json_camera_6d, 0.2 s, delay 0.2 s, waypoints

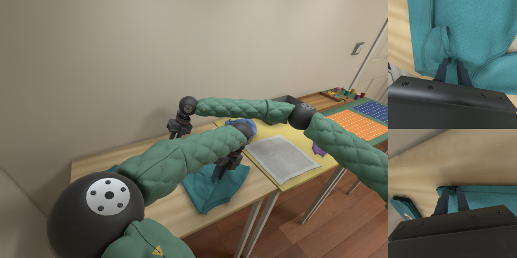R -104 69 905, -38 83 40, 82 10 57, 20. L 95 193 734, -33 84 43, 84 5 54, 24. Base. Camera 1464, 1 -80 -60
{"right": {"position": [-0.104, 0.069, 0.905], "rotation": [-0.432, -0.541, 0.722, 0.817, 0.105, 0.567], "gripper": 0.020}, "left": {"position": [0.095, 0.193, 0.734], "rotation": [-0.433, -0.540, 0.722, 0.838, 0.054, 0.542], "gripper": 0.024}, "base": [0.000, 0.000, 0.000]}

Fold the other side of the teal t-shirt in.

{"right": {"position": [-0.084, 0.066, 0.915], "rotation": [-0.432, -0.543, 0.720, 0.873, -0.052, 0.485], "gripper": 0.020}, "left": {"position": [0.115, 0.190, 0.744], "rotation": [-0.433, -0.544, 0.719, 0.876, -0.066, 0.477], "gripper": 0.024}, "base": [0.000, 0.000, 0.000]}
